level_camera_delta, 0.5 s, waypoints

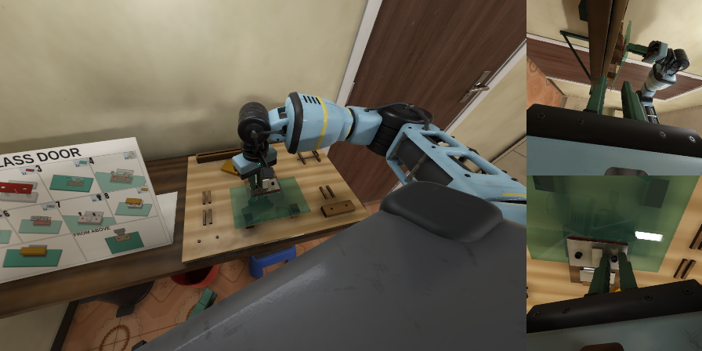R -22 417 342, 0 100 0, -83 0 -56, 14. L -122 479 63, 40 0 92, -1 -100 0, 24. Base. Head -27 48. Camera 1365, 0 74 67, 100 0 0

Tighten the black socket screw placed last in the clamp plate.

R500505500501415500500 L500500500 B500500500 E501500
